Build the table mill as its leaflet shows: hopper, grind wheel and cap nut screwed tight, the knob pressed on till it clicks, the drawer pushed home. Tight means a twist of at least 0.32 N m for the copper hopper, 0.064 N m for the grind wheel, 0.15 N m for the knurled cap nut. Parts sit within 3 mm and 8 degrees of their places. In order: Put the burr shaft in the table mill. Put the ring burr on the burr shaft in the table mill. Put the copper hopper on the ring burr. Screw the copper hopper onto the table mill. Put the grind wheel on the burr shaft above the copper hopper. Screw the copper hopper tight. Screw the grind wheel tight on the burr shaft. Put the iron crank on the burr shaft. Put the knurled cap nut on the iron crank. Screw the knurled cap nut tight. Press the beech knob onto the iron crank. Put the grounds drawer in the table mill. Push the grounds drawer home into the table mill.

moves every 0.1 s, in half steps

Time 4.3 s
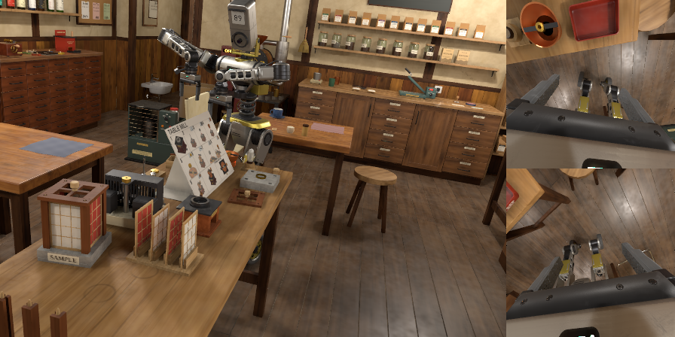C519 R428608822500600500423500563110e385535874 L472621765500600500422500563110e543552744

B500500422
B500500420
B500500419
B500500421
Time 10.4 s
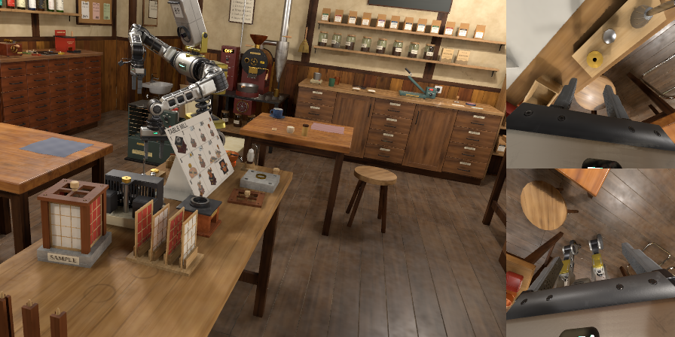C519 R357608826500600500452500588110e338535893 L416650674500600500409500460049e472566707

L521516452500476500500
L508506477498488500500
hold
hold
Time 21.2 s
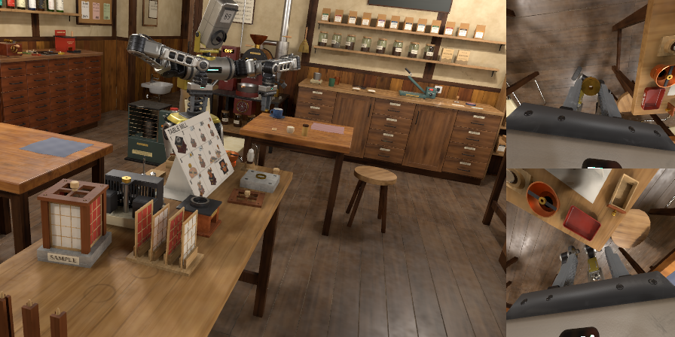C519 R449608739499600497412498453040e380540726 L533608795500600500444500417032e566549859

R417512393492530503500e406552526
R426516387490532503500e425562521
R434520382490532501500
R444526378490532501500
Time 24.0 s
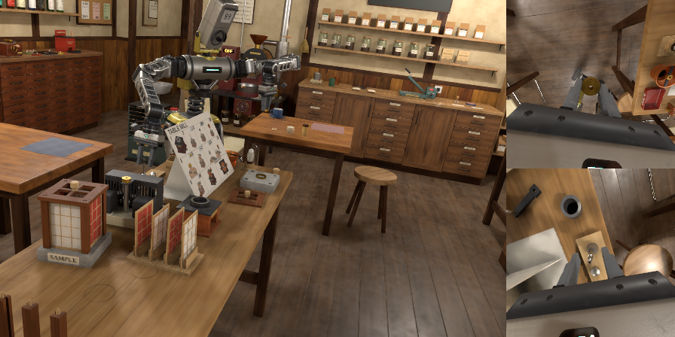C519 R413646642491597476407500536040e392570719 L533608795500600500444500417032e566549859

hold
R500500500500500500460
hold
hold
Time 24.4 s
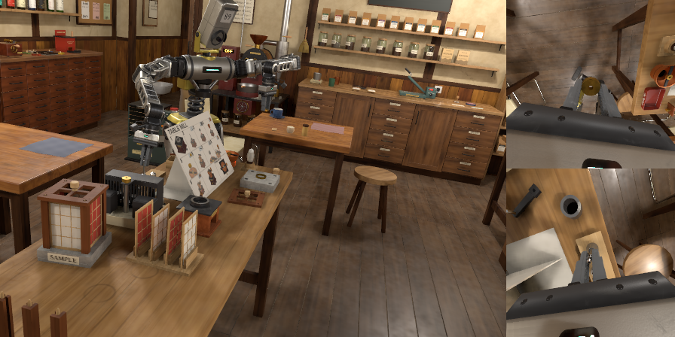C519 R413646642491597476407500536007e392570719 L533608795500600500444500417032e566549859

hold
hold
hold
R500476500
R500448500500496502500
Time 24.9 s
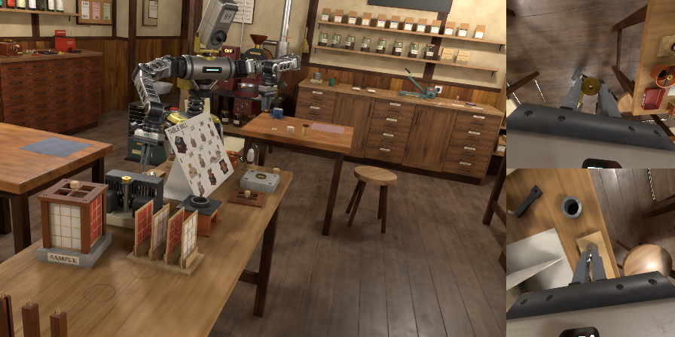C519 R413643642491597476407500536007e391569719 L533608795500600500444500417032e566549859

R500414500504486504500
R500392502506474504500
R502378502508468503500
R503380508510466505500
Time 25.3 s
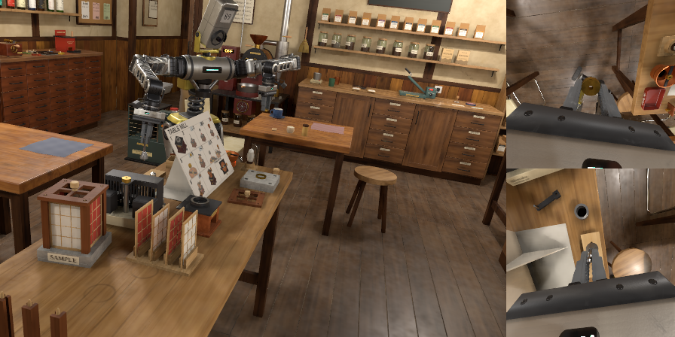C519 R413620642492597479402496517007e388560719 L533608795500600500444500417032e566549859

R518396535510466505500e483444513
R533418568508466505500e457450519
R543452595508466503500e443468522
R552480609510466503500
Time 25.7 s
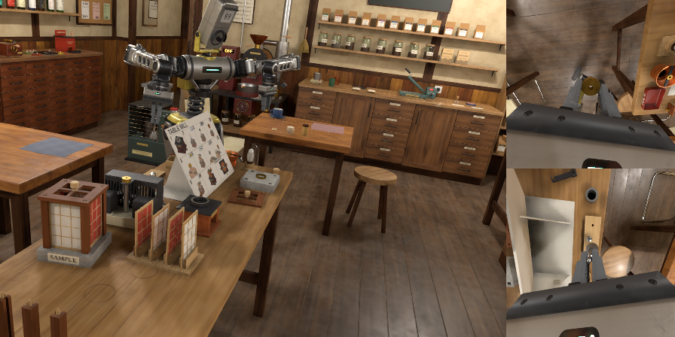C519 R420605658494598483401493491007e380550723 L533608795500600500444500417032e566549859

R554498615510466503500
R556502616510466501500
R556502618510466501500
R556500618510466501500
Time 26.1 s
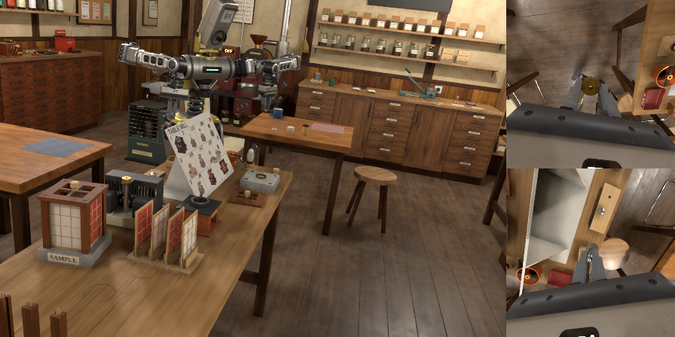C519 R430605679496599487405492469007e373550726 L533608795500600500444500417032e566549859

R556502616508466501500e498490504
R556502616508464499500e506484502
R556502618510464499500
R558500618510466499500
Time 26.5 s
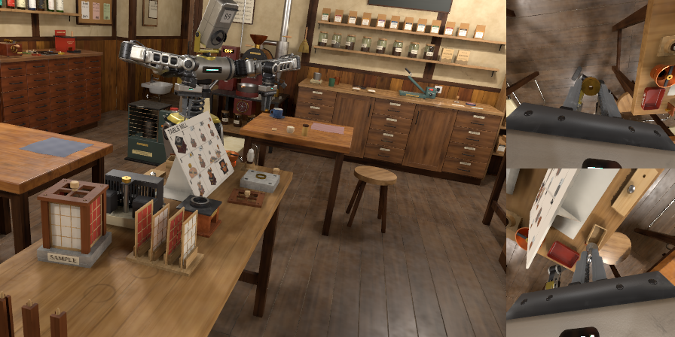C519 R444605707498600493419494442007e374547727 L533608795500600500444500417032e566549859

R558502618510466499500
R556502616508466499500
R552502611508468499500e549480489
R547502599508470497500e552476492
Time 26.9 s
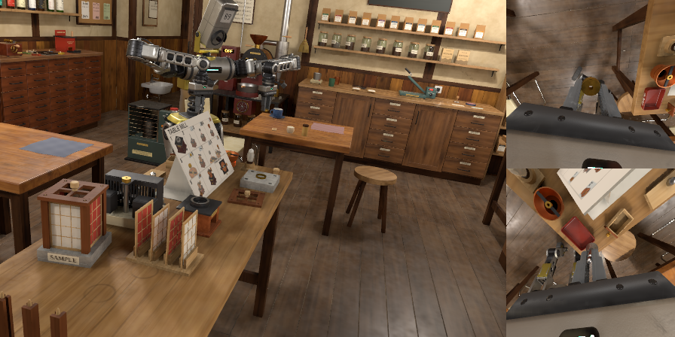C519 R455605730499600497435497424007e383544724 L533608795500600500444500417032e566549859

R537500576506478498500e542484493
R525500550504486498500e532490496
R512502525e516498497
R505500508502498500500
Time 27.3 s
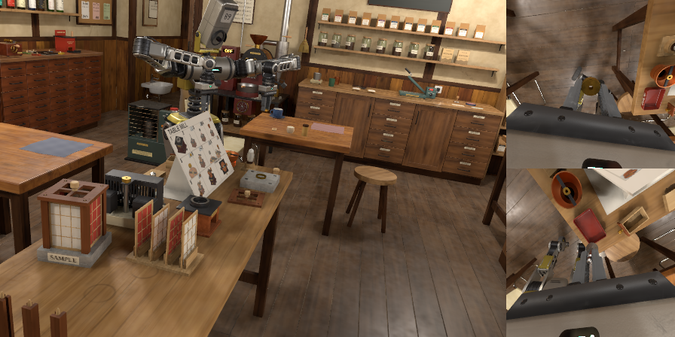C519 R459605739500600499442499418007e389541723 L533608795500600500444500417032e566549859

hold
hold
hold
B500500505
B500500515
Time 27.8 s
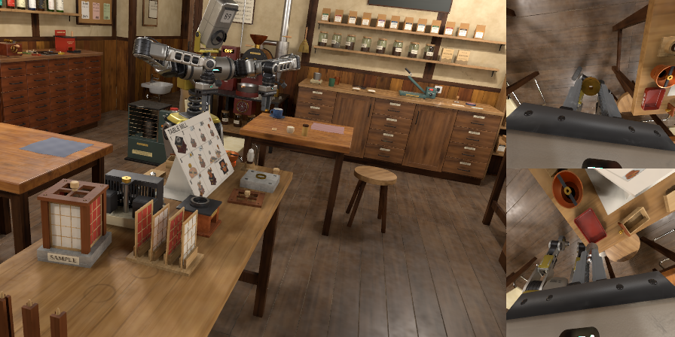C519 R460605739500600500443500418007e390541723 L533608796501600500445500416032e566549859

B500500527
R502500502 B500500537
L500500502 B500500547
B500500556
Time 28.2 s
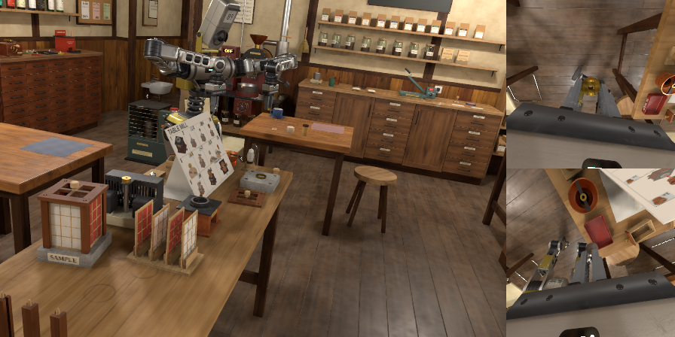C519 R472605742500600500453500412007e402541718 L537608807500600500456500410032e563549872

B500500563
L502500502 B500500569
B500500574
B500500578
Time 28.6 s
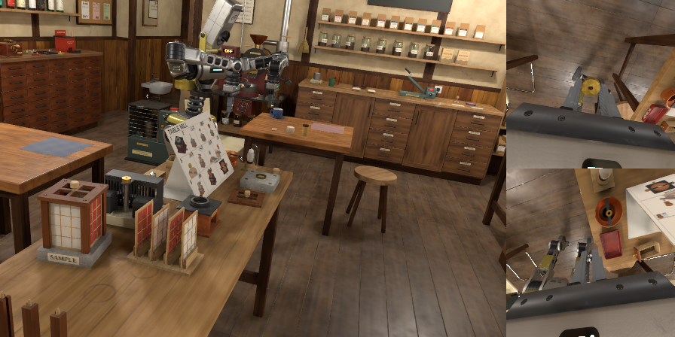C519 R490605751500600500473500404007e427541712 L541608828500600500475500403032e553549896

B500500580
B500500580
B500500579
B500500576
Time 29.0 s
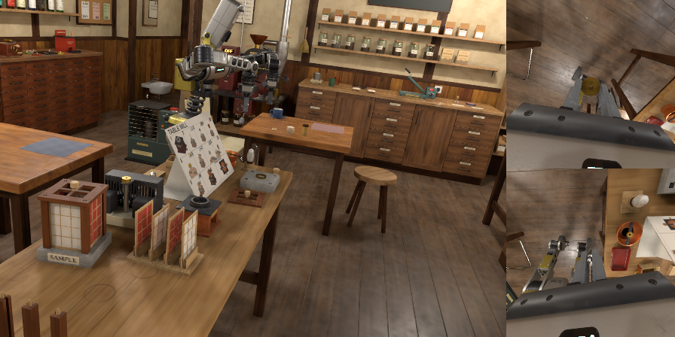C519 R509605765500600500496500400007e456541712 L540608852500600500499500400032e535549921

B500500572
B500500566
B500500559
B500500551
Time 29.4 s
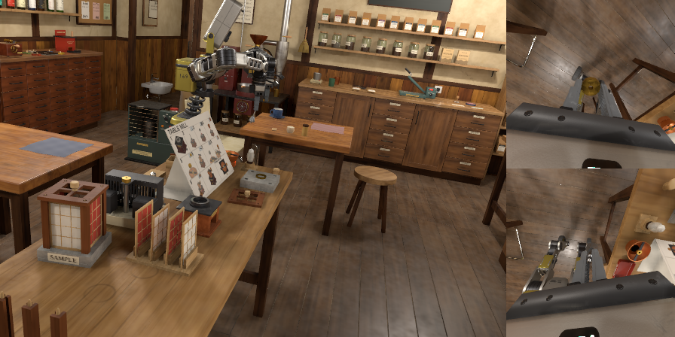C519 R521605779500600500515500401007e480541718 L535608870500600500518500402032e516549938

L500498498 B500500541
B500500531
B500500520
B500500510
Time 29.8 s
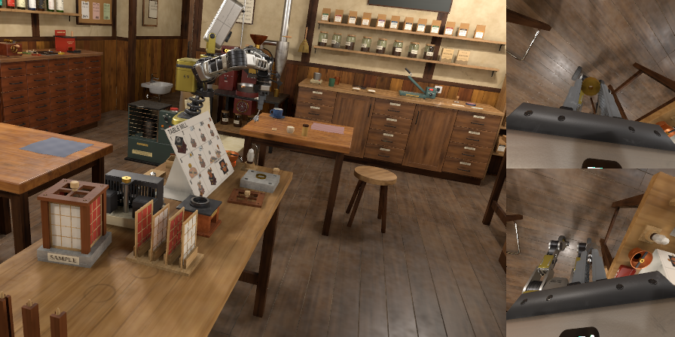C519 R525605786500600500524500403007e492541722 L531608878500600500526500403032e506549945

R500500498 L500500498 B503500501
B509500497
B517500495
R502500500 B526500494
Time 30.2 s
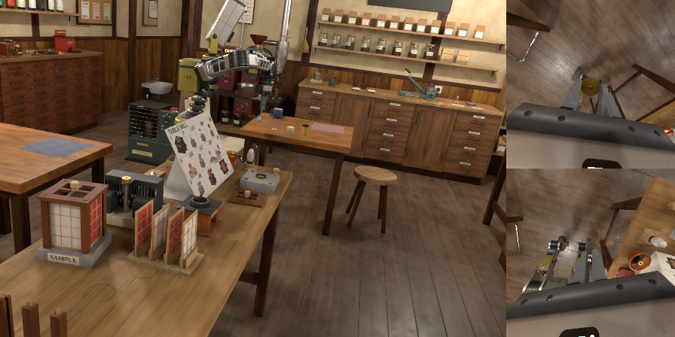C519 R528605784500600500523500403007e495541721 L535608877501600500525500403032e510549944

B533500493
B540500491
B546499489
B552499487
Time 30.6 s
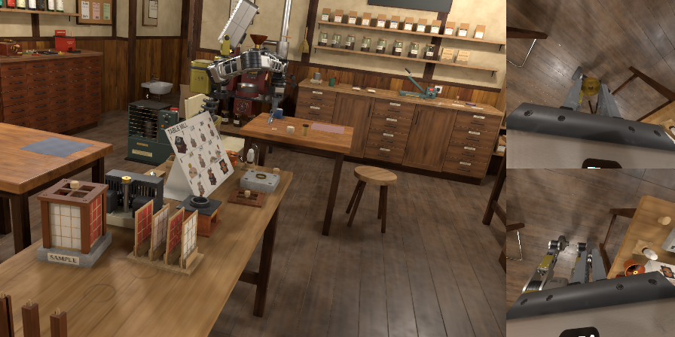C519 R546605780500600500520500402007e508541718 L556608872500600500522500403032e529549941

B557499486
B562499485
B566499485
B569499484
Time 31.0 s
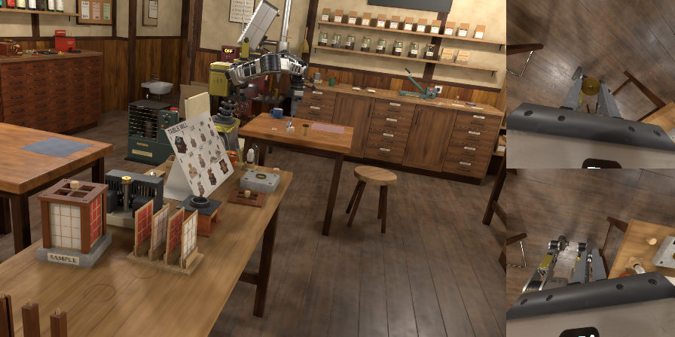C519 R567605773500600500516500401007e529541713 L580608865500600500519500402032e560549934

B571499483
B572499483
B572499483
B572499483
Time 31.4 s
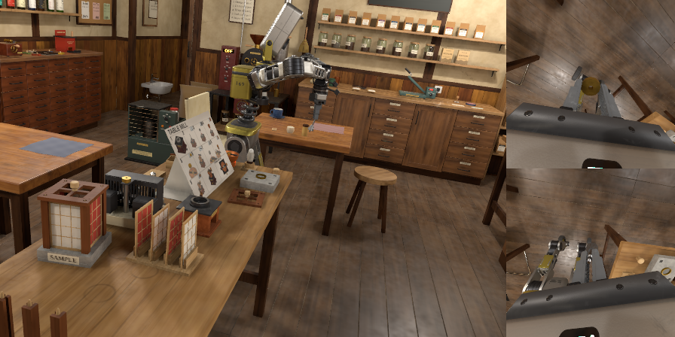C519 R598605762500600500510500401007e553541705 L616608853500600500513500401032e595549924

B570499483
B568499483
B565499484
B561499485
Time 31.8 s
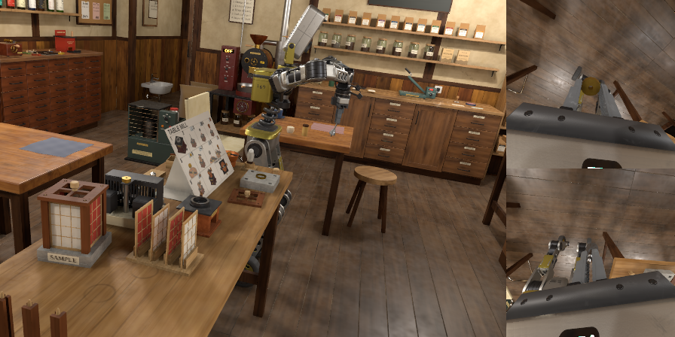C519 R623605752500600500505500400007e576541697 L646608841500600500508500400032e629549913

B556499487
B551499488
B545500489
B538500490
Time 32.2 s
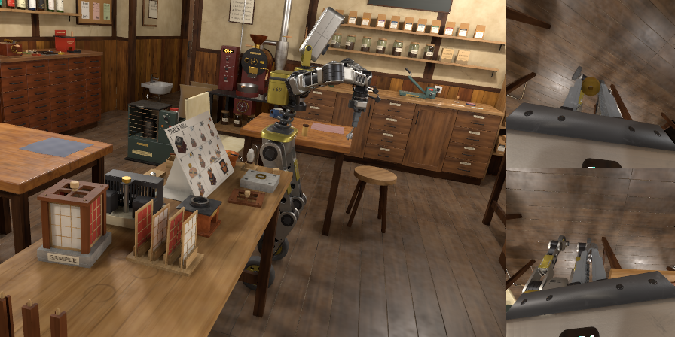C519 R639606744500600500502500400007e593541690 L665608833500600500505500400032e654549904

B531500492
B524500495
B516500497
B508500498
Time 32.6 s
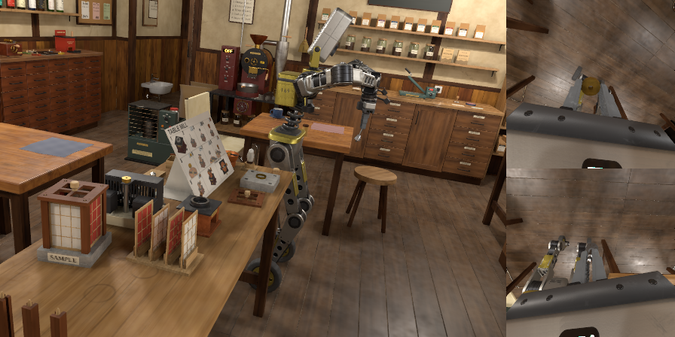C519 R648606740500600500501500400007e601541686 L676608828500600500503500400032e666549899

B504500497
B505500492
B511500484
B518500476
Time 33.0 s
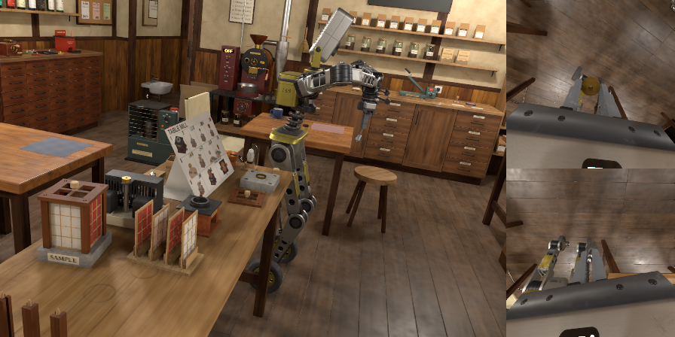C519 R649605736500600500497500400007e600541685 L679608824501600500500500400032e671549896

B523499468
L502500498 B528499461
R498500498 B533499454
B538498447
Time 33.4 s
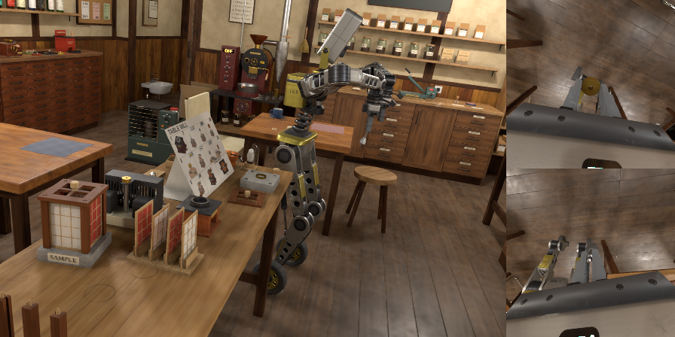C519 R651605726500600500487500401007e597541679 L690608809501600500489500401032e691549881

B542497441
L500500498 B546497435
L500500498 B549497430
B552497426
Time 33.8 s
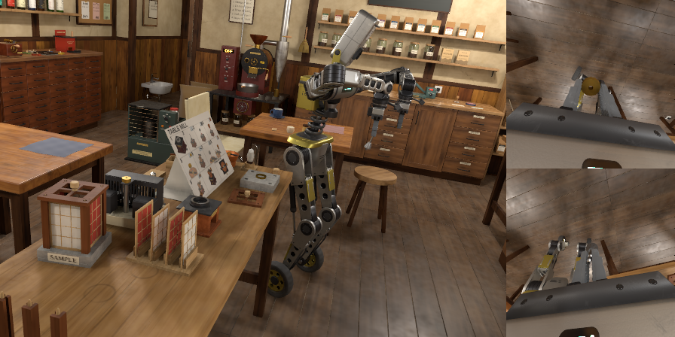C519 R652605703500600500466500406007e590541670 L709608776500600500468500405032e721549851

L500500498 B554496423
B556496420
B558496418
B559496416
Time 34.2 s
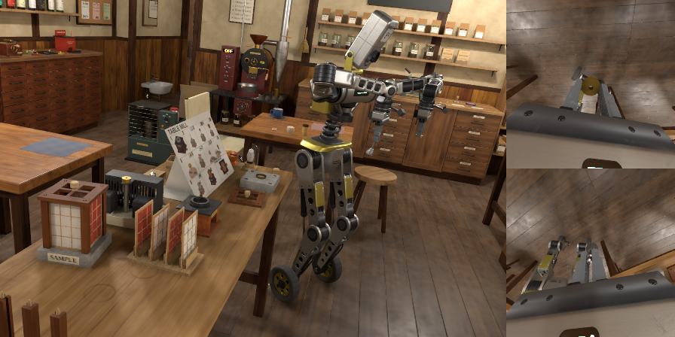C519 R647605678500600500444500417007e579541661 L719608735500600500446500416032e749549806

B560495415
B560495416
B559495417
B557496419
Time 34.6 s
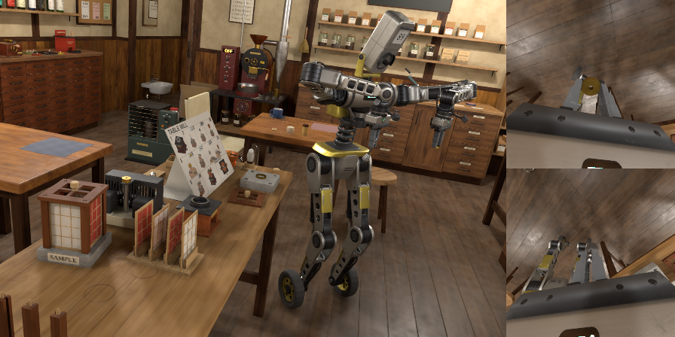C519 R637606656500600500427500431007e566541654 L721608696500600500429500429032e766549752

B555496421
B553496424
B550496428
B547497433
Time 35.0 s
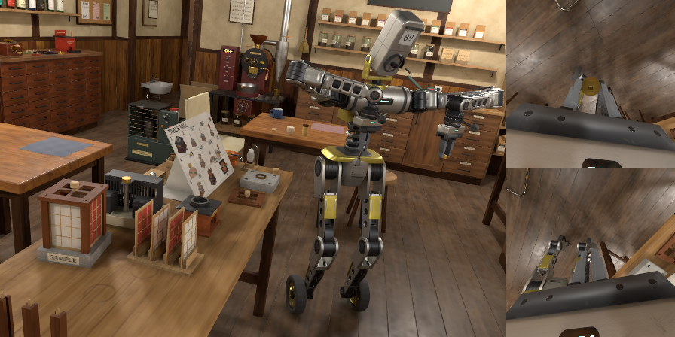C519 R622606637500600500414500450007e552541652 L713608657500600500415500447032e769549701

B543498439
B539498445
B535499451
L500498502 B530499458
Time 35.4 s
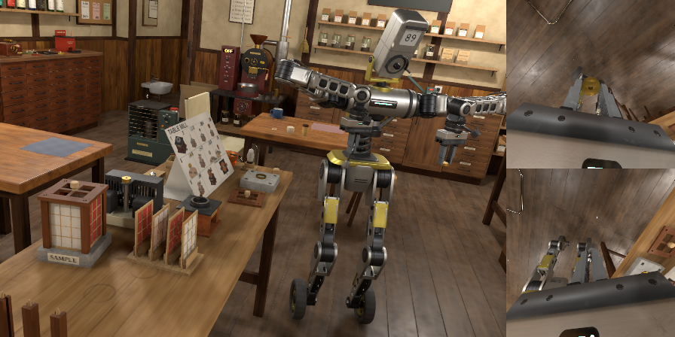C519 R609606626500600500406500465007e542541651 L701608630500600500407500462032e765549664

B525499465
B519499472
B513500480
R502498500 L502500502 B508500488
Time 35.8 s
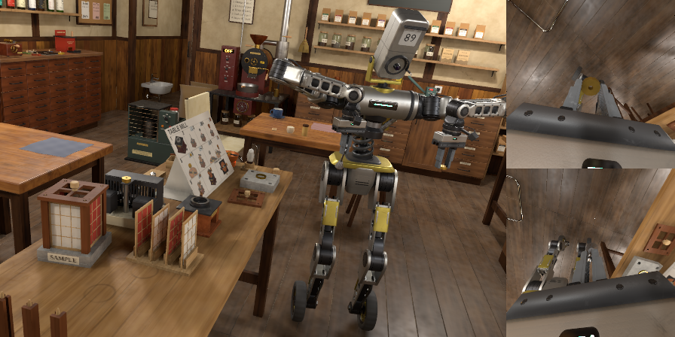C519 R601606621500600500404500473007e537541652 L693608617500600500404500471032e760549646

B504500495
B507500497
B515500493
B526500487
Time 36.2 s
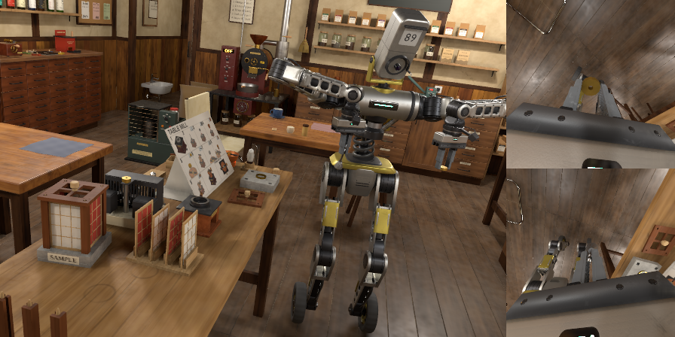C519 R599605617500600499403500475007e536541650 L692608612500600499404500473032e759549640

B536500481
B544499477
B552499473
B558498470
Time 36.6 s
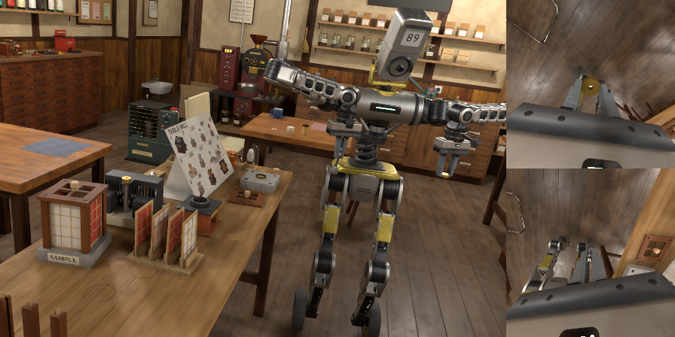C519 R591605601500600500402500482007e531541640 L683608589500600499402500480032e753549615

B563498468
B566498466
B568498464
B569498464
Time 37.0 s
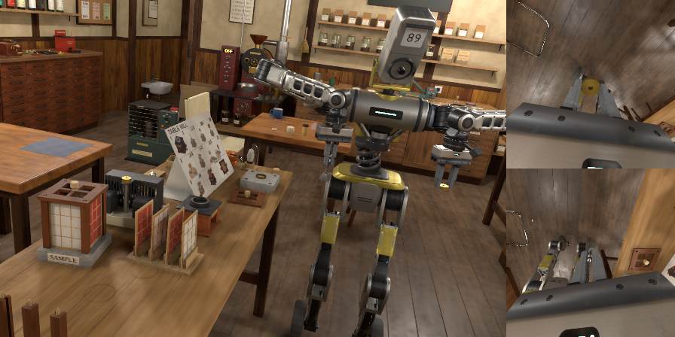C519 R578605579500600500400500493007e522541624 L668608558500600500400500490032e740549577

L498500500 B569498464
B567498465
B564498467
B559498470
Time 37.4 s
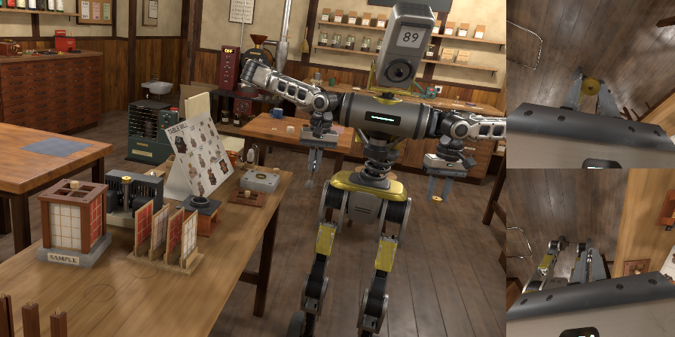C519 R562605558500600500400500503007e511541609 L649608528500600500400500500032e723549539

B552498473
B545499476
B537499480
L502498502 B528500485
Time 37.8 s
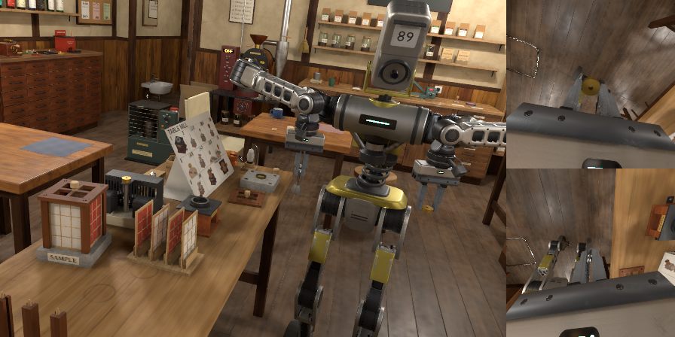C519 R551606546500600500400500509007e503541599 L636608510500600500400500507032e709549514

B518500491
B508500496
hold
hold
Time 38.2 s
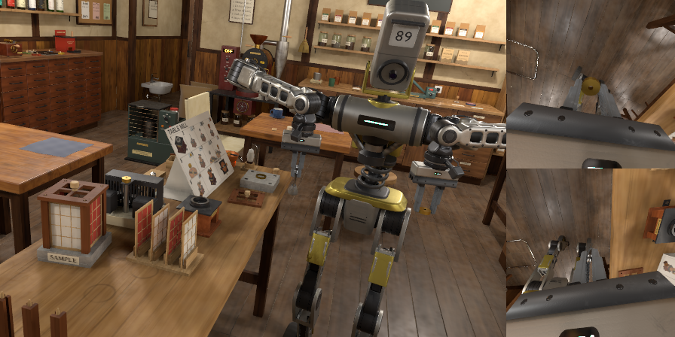C519 R549605544500600500401500511007e501541597 L633608507500600500400500508032e705549509

hold
hold
R476504506502524502500
R453510513504552502500
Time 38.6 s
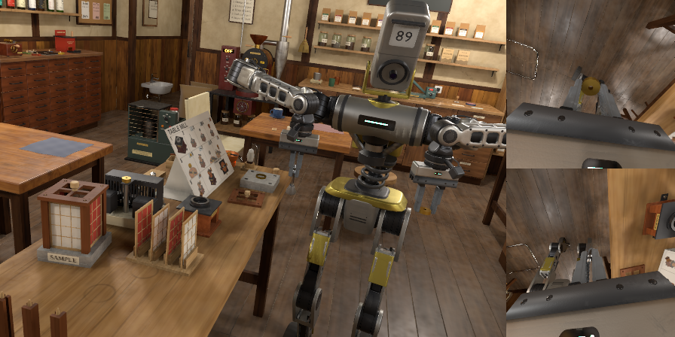C519 R547606545499600500401499517007e500542598 L634608507500600500400500508032e706549509

R433514519506572504500
R421516521506582506500e485514547
R417516522507588508500e487512547
R417516522505588510500e489514545
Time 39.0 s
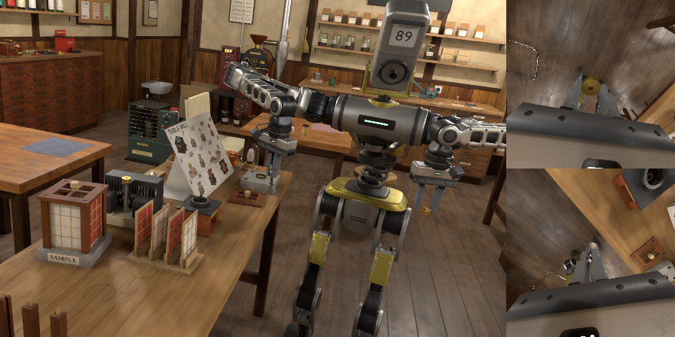C519 R529610550497600507433493574007e497545608 L633608507500600500400500508032e705549509

R419516522505588510500e491518541
R419516522505588512500e492516537
R419516524505588514500e494514532
R417516524505588514500e496512528
